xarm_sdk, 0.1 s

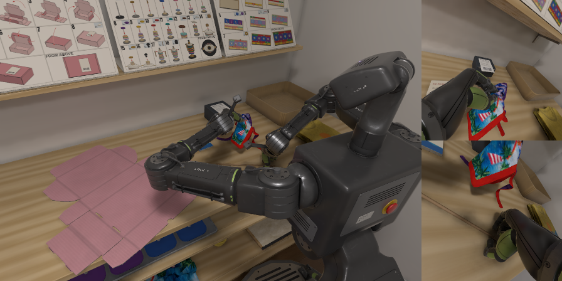R 395 -25 746, -2 -4 -100, 88 -47 0, 14, tips 17 27 106, 17 67 107, 6 44 73, -10 40 64, -22 39 58. L 553 18 899, 15 -85 -50, -99 -17 -1, 0, tips 16 -41 124, 24 -51 125, 6 -50 124, -10 -43 56, -22 -42 51. Base. Camera -291 546 1466, 75 -34 -57, -40 -91 2
right.set_servo_cartesian([394.8, -24.9, 746.1, 179.9, 2.2, 62.2])
right.set_gripper_position(120)
right.move_thumb(17.1, 26.9, 105.8)
right.move_index(17.3, 67.5, 106.6)
right.move_middle(6.3, 43.6, 73.3)
right.move_ring(-9.8, 40.1, 64.4)
right.move_little(-21.6, 38.9, 58.2)
left.set_servo_cartesian([553.0, 17.8, 898.9, -179.3, -60.0, -80.9])
left.set_gripper_position(0)
left.move_thumb(15.5, -40.8, 123.6)
left.move_index(23.8, -51.1, 125.4)
left.move_middle(5.7, -49.9, 124.2)
left.move_ring(-10.1, -42.7, 55.8)
left.move_little(-21.9, -41.9, 51.2)
base.move(0.0, 0.0, 0.0)

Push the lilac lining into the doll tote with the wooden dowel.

right.set_servo_cartesian([394.8, -24.8, 746.1, 179.9, 2.2, 62.2])
right.set_gripper_position(21)
right.move_thumb(17.1, 34.9, 103.8)
right.move_index(17.9, 60.0, 104.4)
right.move_middle(6.5, 43.6, 70.4)
right.move_ring(-9.8, 40.8, 61.1)
right.move_little(-20.6, 39.9, 55.2)
left.set_servo_cartesian([553.1, 17.9, 899.0, -179.3, -60.0, -80.9])
left.set_gripper_position(3)
left.move_thumb(21.2, -80.8, 99.0)
left.move_index(17.5, -29.5, 113.6)
left.move_middle(4.4, -32.1, 112.5)
left.move_ring(-10.6, -42.2, 56.2)
left.move_little(-21.3, -41.0, 51.9)
